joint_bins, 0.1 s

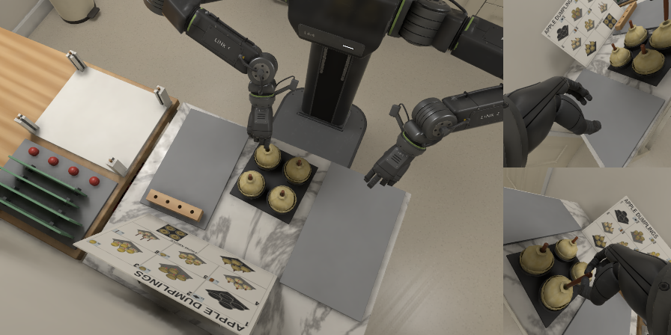R joints 116 36 -117 129 56 -58 87, 455 -45 146, 4 3 -100, 94 34 5, 0, tips 14 29 90, 16 47 91, 6 37 55, -8 35 49, -18 34 44. L joints 119 81 -115 134 73 -59 39, 433 254 162, 0 0 -100, -94 34 0, 39, tips 12 -13 105, 20 -65 106, 5 -65 106, -8 -34 56, -18 -33 50. Torso joints 657. Base. Camera 839 145 1017, -31 -20 -93, -44 90 -5

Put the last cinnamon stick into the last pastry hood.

128 126 128 130 124 124 131 0 128 128 128 128 128 128 128 128 128 128 128 128 128 128 128 128 128 128 128 128 128 128 124 128 128 128 128 128 128 128 128 128 128 128 128 128 128 128 128 128 128 128
